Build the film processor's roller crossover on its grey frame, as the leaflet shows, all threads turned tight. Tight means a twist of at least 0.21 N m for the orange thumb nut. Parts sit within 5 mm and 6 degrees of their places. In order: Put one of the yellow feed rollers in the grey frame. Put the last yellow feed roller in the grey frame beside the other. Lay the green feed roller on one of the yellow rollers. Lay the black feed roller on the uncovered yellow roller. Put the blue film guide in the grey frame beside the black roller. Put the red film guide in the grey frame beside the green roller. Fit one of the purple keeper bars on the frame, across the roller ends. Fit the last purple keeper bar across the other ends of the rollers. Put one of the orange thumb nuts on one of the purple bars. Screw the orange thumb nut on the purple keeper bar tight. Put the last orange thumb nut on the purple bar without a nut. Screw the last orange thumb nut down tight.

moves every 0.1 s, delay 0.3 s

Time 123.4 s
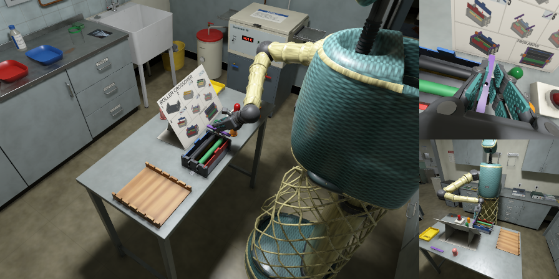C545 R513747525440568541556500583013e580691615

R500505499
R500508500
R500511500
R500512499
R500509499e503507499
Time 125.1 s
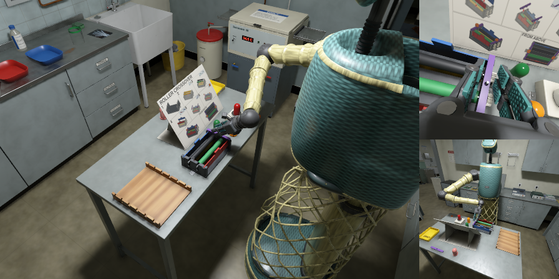C545 R513753525440568542556499583028e581694614

R485455514500492500500
R480456519500489500500
R476460524501487501500
R473463527500486501500e533461522
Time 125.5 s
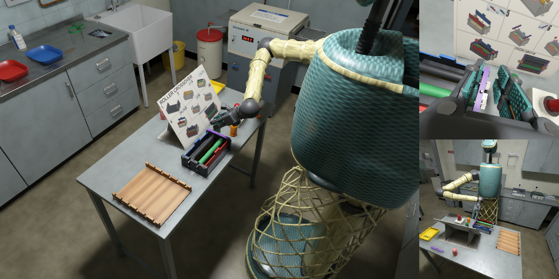C545 R510739527438568539552499586028e581686617

R471466528500484500500e537463521
R469467529500483501500e538465519
R468469530500483501500e535468515
R467471531500482501500e533471512
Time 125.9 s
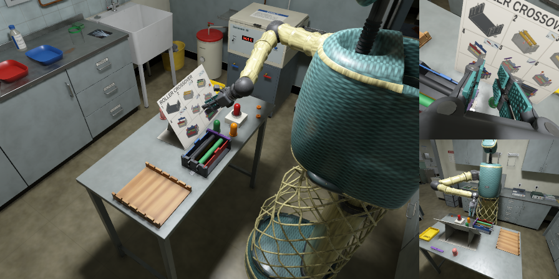C545 R499721538431568526534499594028e591668627

R467472532500482501503e529474509
R468473532500482501500
R468475533499481501500
R468479535499481500500
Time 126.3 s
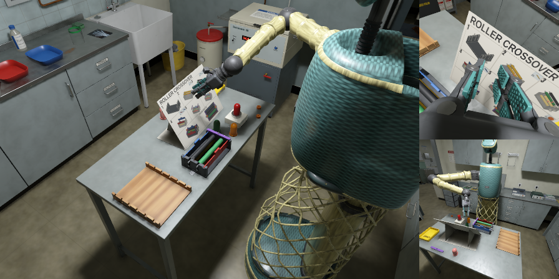C545 R485708551426567507508499600028e606654634

R470484535500483501500e506480501
R473489533500484501500e501487500
R477494530500485501500e497492499
R479499530500486501500e495498499
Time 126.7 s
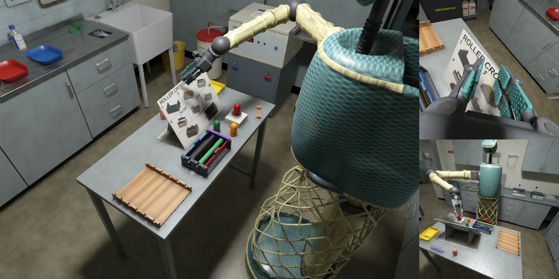C545 R471698566427567486480499598031e613642636

R482504530500486500500e494506499
R483508530500486501500e493515499
R484514531500486501500e490525498
R486520533500486501500
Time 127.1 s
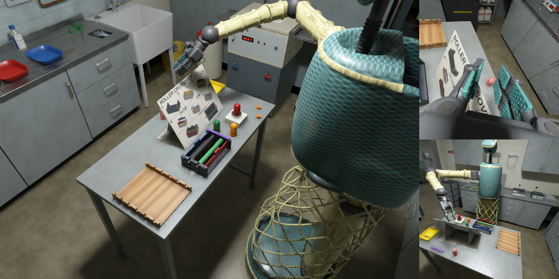C545 R461696580432566469459500591031e613638636

R489529534500486501500
R491536534500486501503
R495541531500488500500
R497544529501490500500
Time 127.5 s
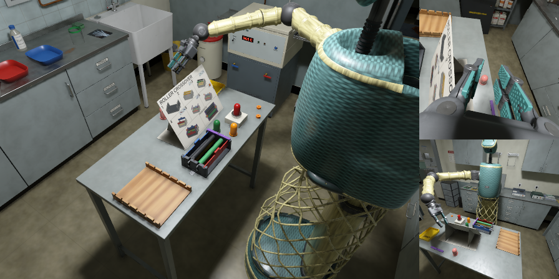C545 R455704594439565454440500580031e608648635

R499545526501491501500
R500545524500492501500
R500545522500492500500
R499544519501493500500
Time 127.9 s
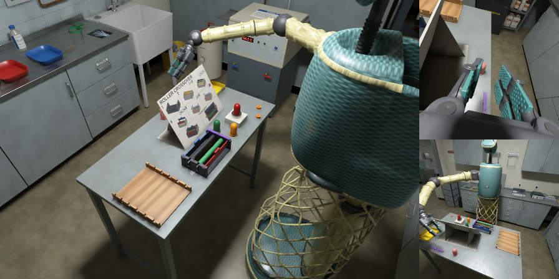C545 R453722608449565444426500568034e601661632

R499545516501495500500
R500545513501496500500
R500540509501497500500
R500536505501498500500
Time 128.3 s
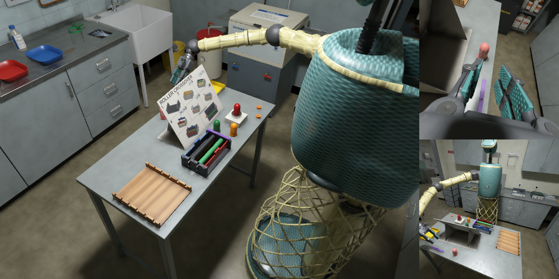C545 R453742618455564438419500558034e592673627

R500527502
R500517500
R501507500
hold
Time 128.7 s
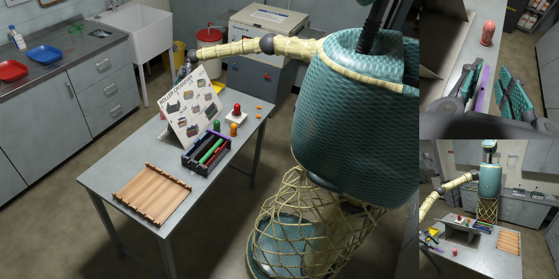C545 R453759622458564436416500554034e584682621

R500499500500500500500
hold
hold
R500507498
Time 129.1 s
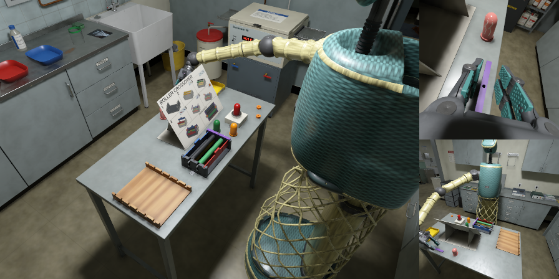C545 R453762622458564436416500555034e583685619

R500514497
R499516497
R499512499
R500507499
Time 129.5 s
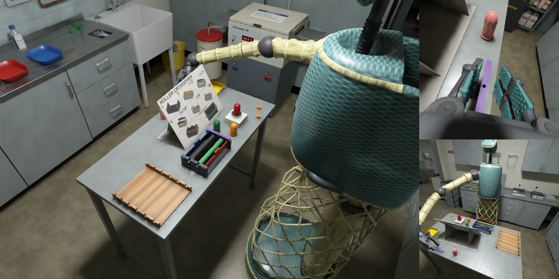C545 R453764622458564436416500555034e583685619

hold
hold
R501499499501499499466
hold
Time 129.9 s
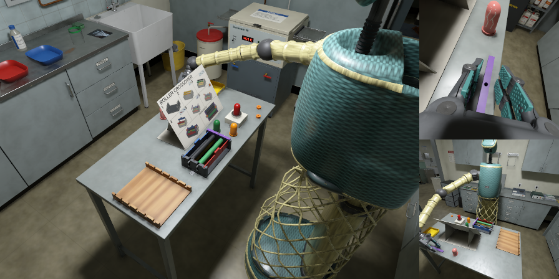C545 R453769621458564436416500555034e581688617

R500499499500500500500
hold
hold
R499496499
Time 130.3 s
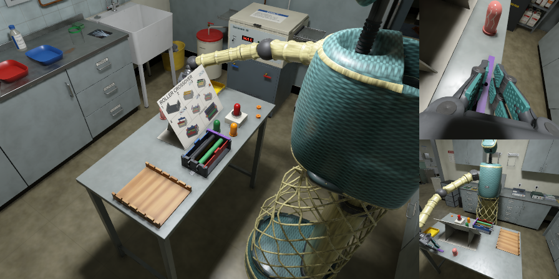C545 R453769621459565436416500554013e581688617

R499492499
R500487500
R501485500
R500490500
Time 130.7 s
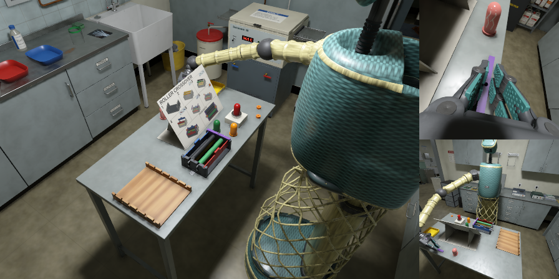C545 R453768621459565436416500554013e581688617

R500496499
hold
hold
R499488499
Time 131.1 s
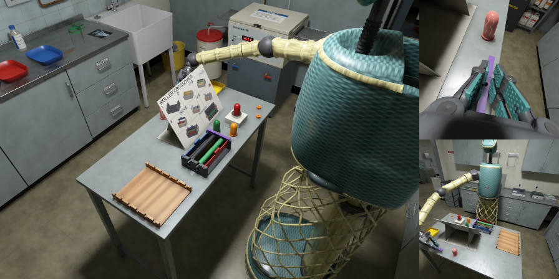C545 R453763621459565436416500554013e582685619

R498475496500501500500
R497462489500503500500
R495455481500505500500
R492452475500507500500
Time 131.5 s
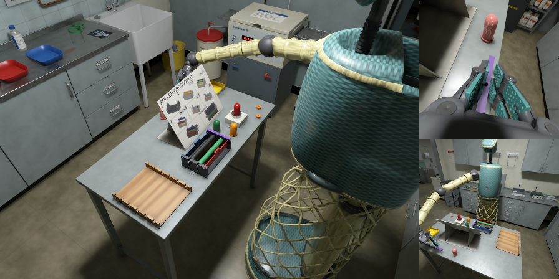C545 R452760621458565436416500554013e583684619

R491454469500508500500
R489457465499509500500
R489460463499510501500
R488462462500511501500
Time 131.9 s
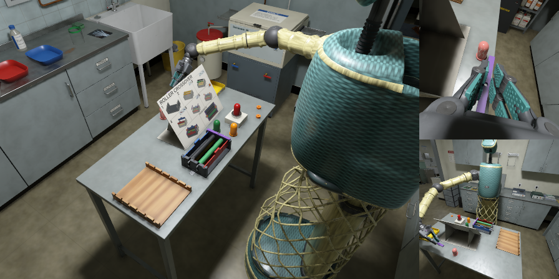C545 R450741612453565440421500562013e590675626

R488463460500511500500
R488464459500511500500
R488464459499511500500
R488464459499511500500
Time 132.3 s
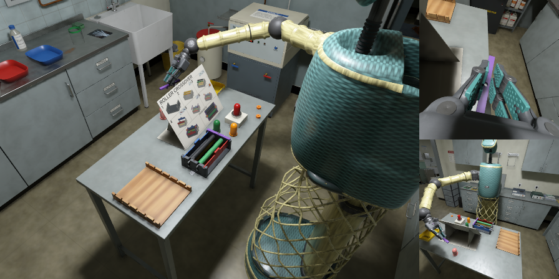C545 R444724596444565449433499574013e594664630

R489465459500511500500
R491469460500511500500
R492472461500511500500
R495477462500510499500
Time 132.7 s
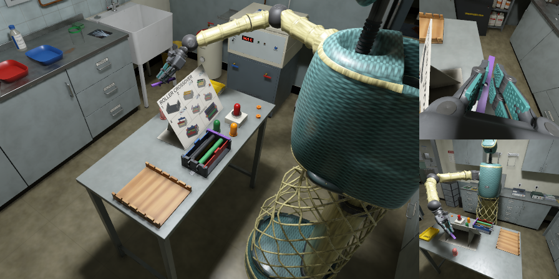C545 R439709578435564459446500584013e591649630

R498481464500510499500e483474489
R499484466500511499500e486491492
R502487463499512499500
R505489458499513500500
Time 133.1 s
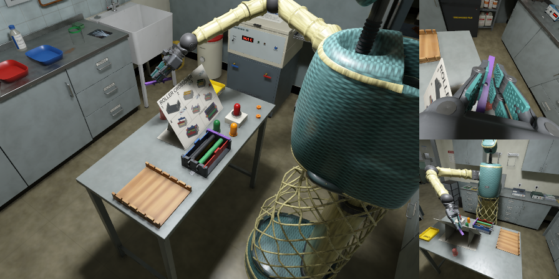C545 R436697562430565470460499592013e583628625

R508493453500515500500
R512498450500516500500
R517505450500516500500
R522511453500516500500
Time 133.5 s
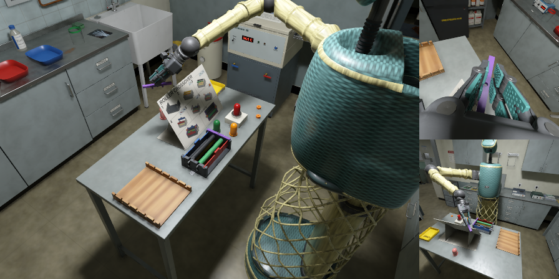C545 R438692545426565484479500598013e576626622

R525517457500516500500e469519481
R527521459500515500500
R528525460500514500500
R530528462500514500500
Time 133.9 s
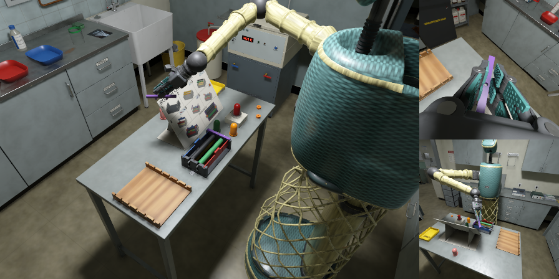C545 R446695524424565503503499600013e564631615

R530530464500513499500
R530530465500513499500
R529531467500513499500
R528532468501512499500
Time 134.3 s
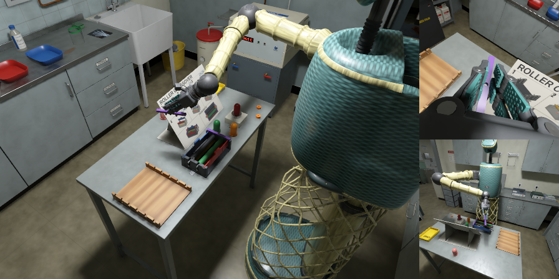C545 R459705507425564519524500597013e550640604

R526532470501511499500
R524533472500510499500
R522535475500509499500
R519536479500508500500
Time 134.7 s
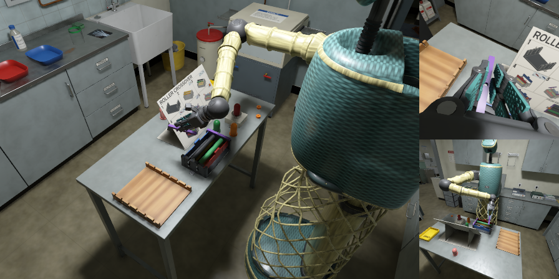C545 R471719492430564532541499591013e536651590

R514535483500506500500
R510535488500504499500
R506530493500503500500
R504522497
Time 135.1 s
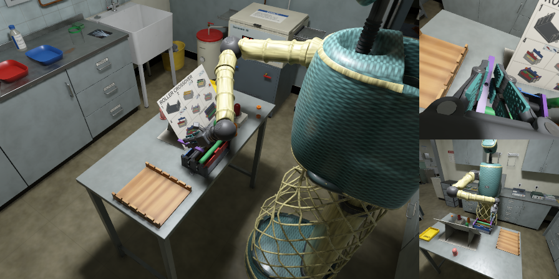C545 R480734482435564541553499585013e528666576

R501513499
R500505500
hold
hold
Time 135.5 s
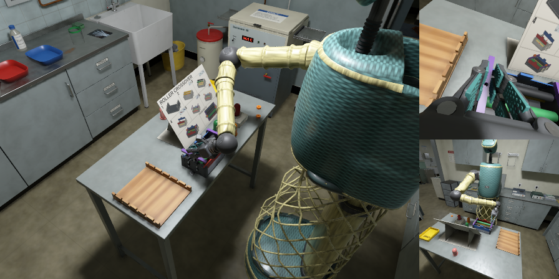C545 R482746480437564543556499583013e527676570

hold
R500500500
R499501501
R499505501
R500508500
R501511500
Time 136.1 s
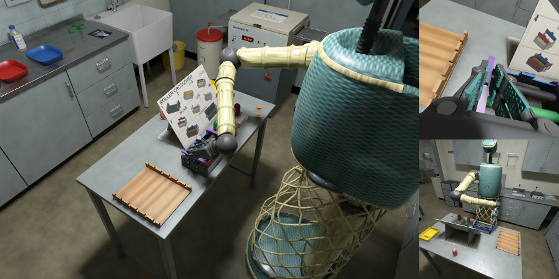C545 R482746480437564543556499583013e528677570

R501512500
R500510499
R500507499
R500504500
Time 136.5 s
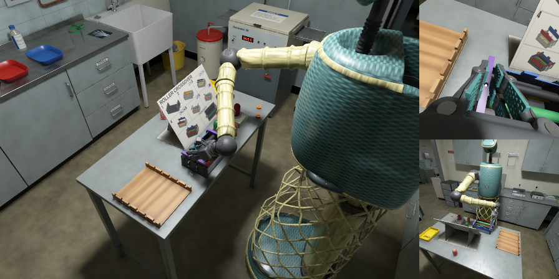C545 R482750480437564543556499583013e528678569

R500501500
hold
hold
R500500500501500500515
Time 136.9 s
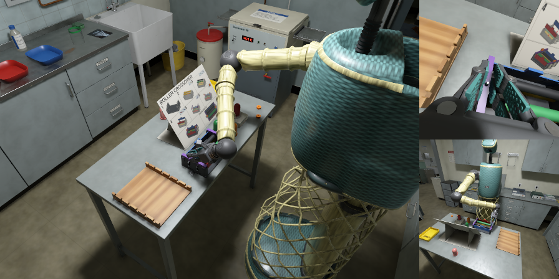C545 R482753480437564543556499583013e528680569

hold
hold
hold
R500494500
R501484500
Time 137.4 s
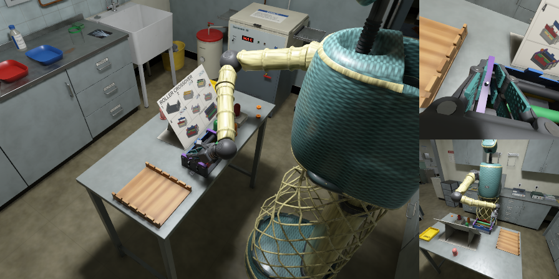C545 R482753480437564544556499583026e528680568

R504472504499498499500
R509463511498495498500
R516462521498492496500
R523469530497488494500
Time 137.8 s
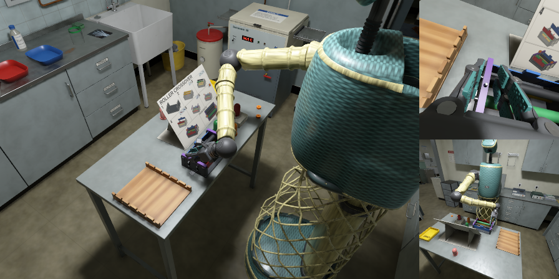C545 R482750480436564544556499583028e528679569

R527477536497485493503
R529484538497484493500
R531489539497484493500
R531493541498484492500
